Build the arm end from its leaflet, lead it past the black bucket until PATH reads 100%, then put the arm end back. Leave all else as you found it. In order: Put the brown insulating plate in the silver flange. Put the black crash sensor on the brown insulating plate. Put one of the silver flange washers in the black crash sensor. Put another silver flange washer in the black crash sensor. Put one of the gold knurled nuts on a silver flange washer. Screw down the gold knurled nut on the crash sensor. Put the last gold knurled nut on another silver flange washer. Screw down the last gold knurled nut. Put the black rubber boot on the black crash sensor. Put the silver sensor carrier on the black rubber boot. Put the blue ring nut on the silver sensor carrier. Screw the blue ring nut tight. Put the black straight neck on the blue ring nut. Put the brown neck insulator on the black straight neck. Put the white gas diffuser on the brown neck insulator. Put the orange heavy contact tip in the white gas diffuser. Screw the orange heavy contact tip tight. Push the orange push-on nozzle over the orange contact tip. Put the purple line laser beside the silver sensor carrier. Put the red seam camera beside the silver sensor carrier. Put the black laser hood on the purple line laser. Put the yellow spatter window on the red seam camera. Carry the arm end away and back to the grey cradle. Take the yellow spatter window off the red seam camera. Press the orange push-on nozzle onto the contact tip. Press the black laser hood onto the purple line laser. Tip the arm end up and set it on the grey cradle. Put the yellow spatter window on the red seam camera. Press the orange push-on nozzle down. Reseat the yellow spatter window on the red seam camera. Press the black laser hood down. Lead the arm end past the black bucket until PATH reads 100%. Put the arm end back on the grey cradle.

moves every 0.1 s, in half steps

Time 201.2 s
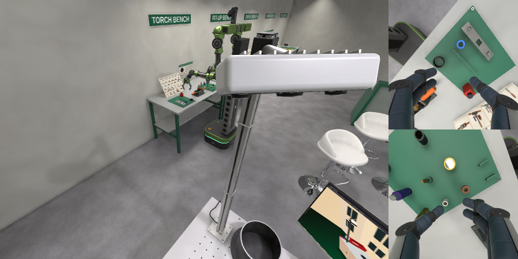C536 R557738923500600499538500408034t500474645i512526646m488525647e638665866 L476719797500600500400500498061t500540646i512461647m488461647e578665778

R580514634
R579512632
R576512628
R573510623
R566510609
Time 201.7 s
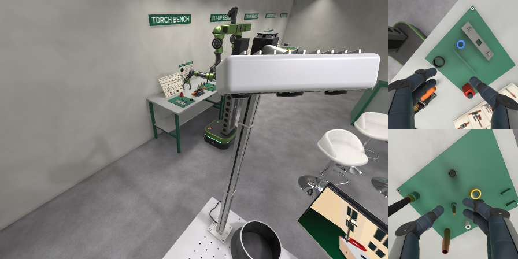C536 R572741948500600499538500408034t500474645i512526646m488525647e635665870 L476719797500600500400500498061t500540646i512461647m488461647e578665778

R555508592
R537506562
hold
hold
R503498502
